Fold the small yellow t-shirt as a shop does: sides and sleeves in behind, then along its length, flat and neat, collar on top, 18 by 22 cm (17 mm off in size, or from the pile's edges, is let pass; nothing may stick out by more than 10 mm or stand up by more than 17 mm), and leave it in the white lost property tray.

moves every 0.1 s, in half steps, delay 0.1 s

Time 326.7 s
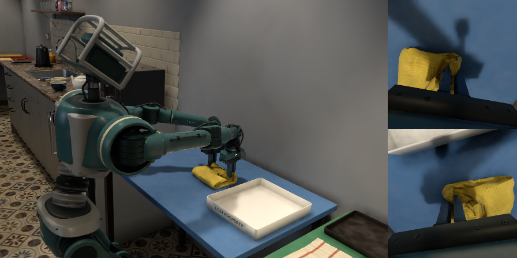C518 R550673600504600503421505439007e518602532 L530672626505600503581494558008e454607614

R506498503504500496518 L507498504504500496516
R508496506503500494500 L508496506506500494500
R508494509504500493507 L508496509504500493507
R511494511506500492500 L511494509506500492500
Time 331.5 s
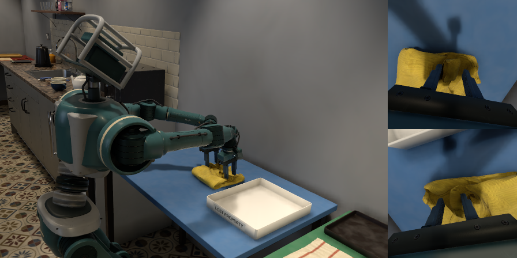C518 R549675603511599508422514439037e519601530 L530670627511599508580486558045e449605622

R496506496499500501488 L496508496499500501485
R496504496 L493504496
R494502497500500503492 L493502496499500501490
R494502494 L493500496
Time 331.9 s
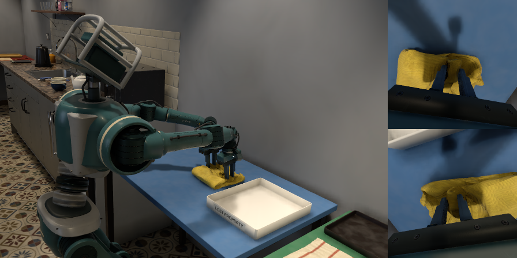C518 R549676602511599508422513439023e519601529 L529672626511599508580487558026e449606622

R494500494499500501494 L494500497499500501491
R496502496 L494500497
R494502497499500501495 L493500496499500501495
R493502496 L493500496499500501500
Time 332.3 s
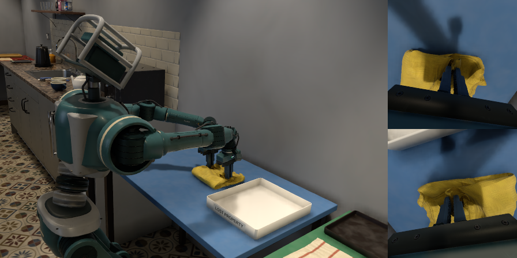C518 R548676601509599507422512439007e520601528 L528671625510599507581488558007e448606623

R493500496499500501500 L496500496499500501500
R497500497499500501500 L497500497
hold
R500502500
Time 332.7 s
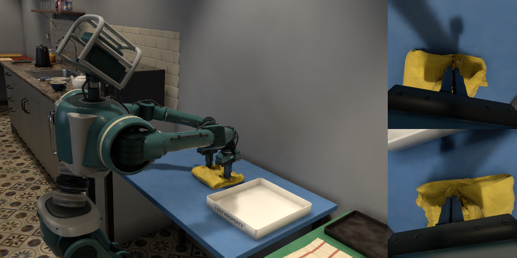C518 R547676600509599506422511439002e521600528 L527671624509599507581489558004e447606624

hold
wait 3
R500496500 L500496500
R499488499 L500490500
R497480497 L499484499
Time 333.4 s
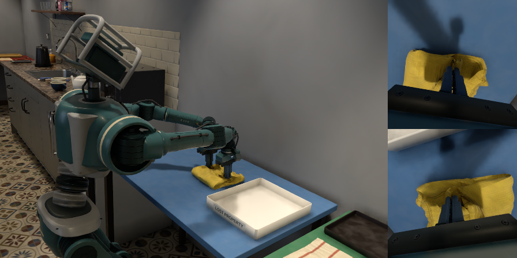C518 R546675600508599506422511439002e521600528 L527671624509599507581489558004e447606624

R497474497 L497480497
R496468496 L497474497
R493464496 L494470497
R490464493e507470490 L493468496
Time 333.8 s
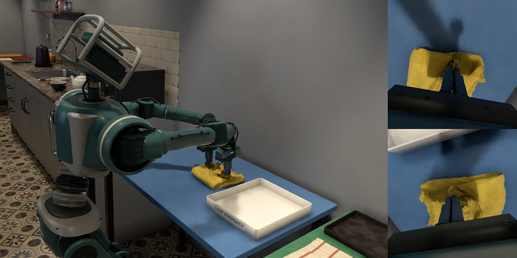C518 R546670600508599506422511439002e522597526 L526666624509599507581489558004e446604625

R490464493e506468489 L492470494499500501500
R489468491e506472486 L492472491
R489472491 L490476493
R492478491 L492480494
